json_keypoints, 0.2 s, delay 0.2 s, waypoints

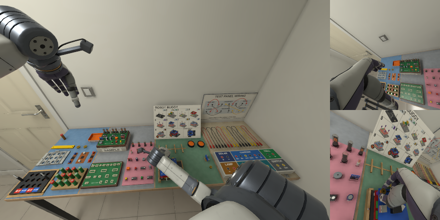R 467 -286 91, 0 1 -100, 53 -85 -1, 4, tips 15 33 124, 16 60 125, 7 44 69, -9 40 61, -20 39 55. L 614 -8 589, 0 0 -100, -100 0 0, 96, tips 15 12 123, 21 -106 124, 4 -106 125, -13 -107 122, -28 -104 102. Base. Camera 121 -53 788, 65 -50 -57, -61 -80 0
{"right": {"points": [466.8, -287.4, 211.0, 460.7, -275.9, 91.2, 473.1, -295.9, 90.9], "thumb": [15.2, 33.1, 123.9], "index": [15.6, 59.7, 125.4], "middle": [6.5, 43.7, 68.6], "ring": [-9.5, 40.0, 60.6], "little": [-20.4, 39.1, 54.8]}, "left": {"points": [613.9, -7.7, 709.0, 555.8, -7.7, 589.0, 671.8, -7.6, 588.9], "thumb": [15.1, 12.0, 123.1], "index": [21.1, -105.7, 124.2], "middle": [4.0, -106.2, 125.3], "ring": [-12.5, -106.9, 121.5], "little": [-28.1, -104.4, 102.2]}, "base": [0.0, 0.0, 0.000]}

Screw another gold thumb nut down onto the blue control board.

{"right": {"points": [466.9, -286.0, 212.0, 463.8, -275.2, 92.0, 470.4, -296.0, 92.0], "thumb": [15.3, 32.1, 123.9], "index": [15.7, 60.9, 125.6], "middle": [6.6, 43.7, 68.9], "ring": [-9.4, 39.9, 61.0], "little": [-20.8, 39.1, 54.4]}, "left": {"points": [613.1, -7.6, 709.6, 555.1, -7.8, 589.6, 671.1, -7.7, 589.6]}, "base": [0.2, 0.5, 0.000]}
